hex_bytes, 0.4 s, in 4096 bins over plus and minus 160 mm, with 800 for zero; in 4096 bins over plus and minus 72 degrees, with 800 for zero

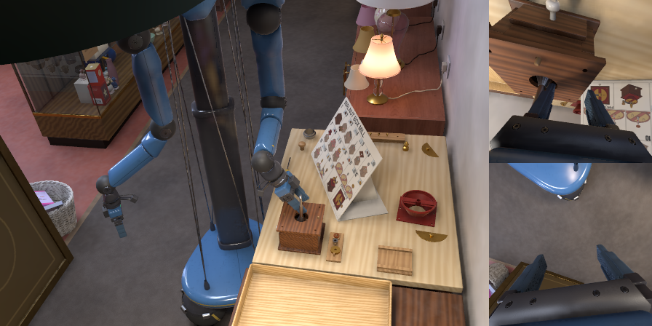R -653 1385 1427, 0 100 0, 33 0 -94, 94. L 84 1193 1272, 57 81 -13, 21 1 98, 57. Base. Camera 2111, -6 61 79, 99 10 0

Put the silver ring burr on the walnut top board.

80080080080080080000067A87257B800800800582800800800
